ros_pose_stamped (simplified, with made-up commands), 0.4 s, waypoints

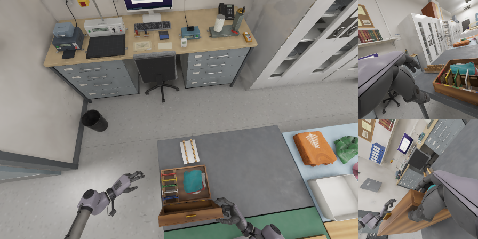R 85 -193 1040, 14 99 -4, 94 -15 -31, 59, tips 15 9 124, 24 83 125, 5 83 125, -11 40 66, -27 38 60. L 231 236 975, 17 -57 -80, -72 49 -50, 73, tips 15 -3 124, 24 -91 126, 5 -91 126, -11 -40 66, -27 -37 60. Base. Camera 220 -2 1864, 41 -1 -91, -3 -100 0
right_pose: {position: {x: 0.0847, y: -0.1926, z: 1.0403}, orientation: {x: -0.611, y: -0.381, z: -0.446, w: 0.531}}
right_gripper: {position: 0.0590}
right_thumb: {thumb_x: 0.0149, thumb_y: 0.0086, thumb_z: 0.1243}
right_index: {index_x: 0.0237, index_y: 0.0826, index_z: 0.1254}
right_middle: {middle_x: 0.0050, middle_y: 0.0826, middle_z: 0.1250}
right_ring: {ring_x: -0.0113, ring_y: 0.0403, ring_z: 0.0661}
right_little: {little_x: -0.0270, little_y: 0.0376, little_z: 0.0597}
left_pose: {position: {x: 0.2307, y: 0.2355, z: 0.9753}, orientation: {x: 0.398, y: -0.862, z: 0.311, w: 0.047}}
left_gripper: {position: 0.0729}
left_thumb: {thumb_x: 0.0154, thumb_y: -0.0029, thumb_z: 0.1243}
left_index: {index_x: 0.0245, index_y: -0.0908, index_z: 0.1258}
left_middle: {middle_x: 0.0050, middle_y: -0.0909, middle_z: 0.1256}
left_ring: {ring_x: -0.0113, ring_y: -0.0398, ring_z: 0.0659}
left_little: {little_x: -0.0270, little_y: -0.0374, little_z: 0.0596}
base: {forward: 0.0000, left: 0.0000, turn_left: 0.000}

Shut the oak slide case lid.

right_pose: {position: {x: 0.1878, y: -0.1843, z: 1.0216}, orientation: {x: -0.711, y: -0.252, z: -0.281, w: 0.593}}
right_gripper: {position: 0.0548}
right_thumb: {thumb_x: 0.0156, thumb_y: 0.0125, thumb_z: 0.1244}
right_index: {index_x: 0.0236, index_y: 0.0829, index_z: 0.1254}
right_middle: {middle_x: 0.0050, middle_y: 0.0828, middle_z: 0.1250}
right_ring: {ring_x: -0.0114, ring_y: 0.0404, ring_z: 0.0666}
right_little: {little_x: -0.0271, little_y: 0.0376, little_z: 0.0598}
left_pose: {position: {x: 0.2312, y: 0.2357, z: 0.9754}, orientation: {x: 0.398, y: -0.862, z: 0.311, w: 0.046}}
left_gripper: {position: 0.0734}
left_thumb: {thumb_x: 0.0145, thumb_y: -0.0029, thumb_z: 0.1243}
left_index: {index_x: 0.0246, index_y: -0.0910, index_z: 0.1257}
left_middle: {middle_x: 0.0050, middle_y: -0.0903, middle_z: 0.1255}
left_ring: {ring_x: -0.0114, ring_y: -0.0398, ring_z: 0.0660}
left_little: {little_x: -0.0273, little_y: -0.0373, little_z: 0.0596}
base: {forward: 0.0001, left: 0.0001, turn_left: 0.000}
